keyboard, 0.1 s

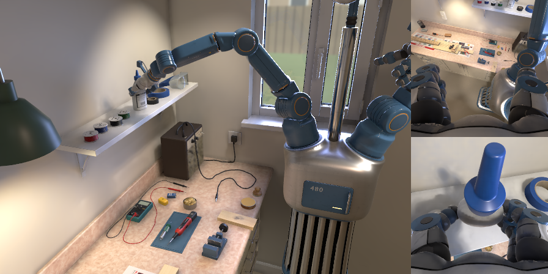R -296 377 1324, -63 63 46, 59 0 81, 58, tips 0 -40 116, 15 41 117, -15 40 117. L 524 213 902, -83 55 12, 9 -9 99, 115, tips 0 72 116, 15 -71 117, -15 -71 117. Camera 1001, -1 42 91, 100 3 0

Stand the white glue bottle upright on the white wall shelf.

R> a1 f3 x15 thumb 0 -3 2 index -1 2 1 middle 0 2 0
